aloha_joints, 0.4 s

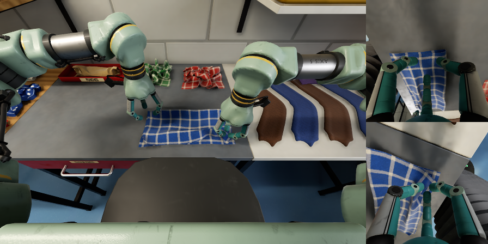R joints 100 40 -90 132 -115 109 68, 360 -150 820, 0 0 -100, -98 21 0, 11, tips 0 -15 145, 12 7 144, -10 6 144. L joints 100 34 -88 113 -117 115 65, 435 131 845, -1 0 -100, 92 39 -1, 44, tips 0 30 146, 26 -15 147, -26 -15 147. Torso joints 178. Base. Head 0 52. Camera 101 0 1207, 62 0 -79, 0 -100 0
[1.750, 0.598, -1.540, 1.979, -2.043, 2.003, 1.126, 0.31, 0.000, 0.030, 0.146, 0.026, -0.015, 0.147, -0.026, -0.015, 0.147, 1.741, 0.703, -1.568, 2.301, -2.013, 1.902, 1.194, 0.08, 0.000, -0.015, 0.145, 0.012, 0.007, 0.144, -0.010, 0.006, 0.144, 0.178, 0.000, 0.000, 0.000, -0.001, 0.899]

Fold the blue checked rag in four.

[1.722, 0.562, -1.569, 1.865, -2.076, 1.974, 1.111, 0.31, 0.000, 0.030, 0.146, 0.026, -0.015, 0.146, -0.026, -0.015, 0.147, 1.696, 0.691, -1.595, 2.309, -2.062, 1.871, 1.226, 0.15, 0.000, -0.019, 0.146, 0.016, 0.009, 0.146, -0.016, 0.010, 0.146, 0.178, 0.000, 0.000, 0.000, -0.001, 0.898]
